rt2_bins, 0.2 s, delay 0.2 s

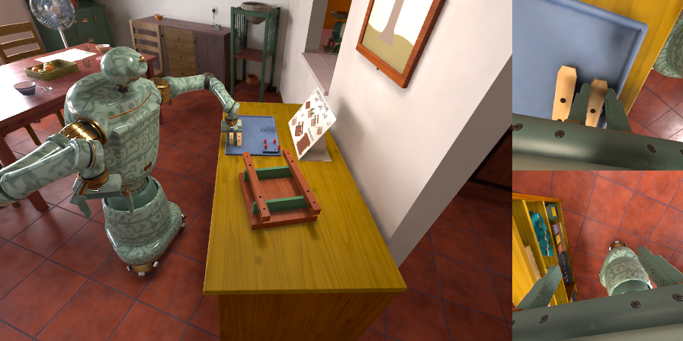R 387 -425 230, 0 0 -100, -86 -51 0, 110. L 465 346 29, 0 1 -100, -92 -40 0, 23. Base. Camera 937 -794 851, -20 74 -64, 95 31 6

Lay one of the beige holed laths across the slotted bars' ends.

0 128 128 128 128 128 128 0 127 127 147 128 128 126 255 128 128 128
